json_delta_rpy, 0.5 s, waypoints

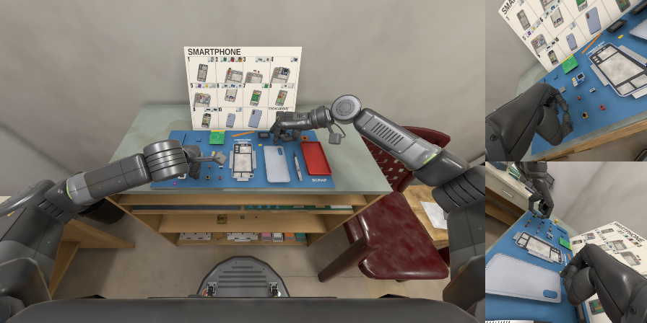R 505 -118 67, 9 33 -94, 24 91 34, 0, tips 21 45 80, 17 48 125, 6 44 75, -10 40 66, -23 39 60. L 399 145 39, 1 2 -100, -100 -9 -2, 0, tips 17 -36 106, 20 -53 108, 7 -44 66, -10 -41 59, -21 -40 53. Base. Head 0 50. Camera 88 1 495, 61 0 -79, 0 -100 0

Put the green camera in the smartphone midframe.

{"right": {"position": {"x": 0.4, "y": -2.1, "z": -0.5}, "rotation": {"roll": -0.4, "pitch": 0.4, "yaw": 0.7}, "thumb": {"thumb_x": -0.1, "thumb_y": -0.1, "thumb_z": -0.1}, "index": {"index_x": 0.5, "index_y": 0.3, "index_z": 0.5}, "middle": {"middle_x": 0.0, "middle_y": -0.7, "middle_z": 0.5}, "ring": {"ring_x": 0.0, "ring_y": 0.0, "ring_z": -0.1}, "little": {"little_x": 0.1, "little_y": -0.5, "little_z": 0.1}}, "left": {"position": {"x": 83.3, "y": -92.2, "z": 1.9}, "rotation": {"roll": 6.4, "pitch": 5.4, "yaw": 0.9}, "thumb": {"thumb_x": 0.2, "thumb_y": -3.1, "thumb_z": -2.0}, "index": {"index_x": 0.5, "index_y": 3.3, "index_z": -1.8}, "middle": {"middle_x": 0.0, "middle_y": 0.1, "middle_z": 0.0}, "ring": {"ring_x": -0.2, "ring_y": -0.2, "ring_z": -0.1}, "little": {"little_x": 0.6, "little_y": 0.5, "little_z": 0.2}}, "base": {"forward": 0.0, "left": -0.1, "turn_left": 0.0}, "head": {"pan": -0.1, "tilt": -0.1}}
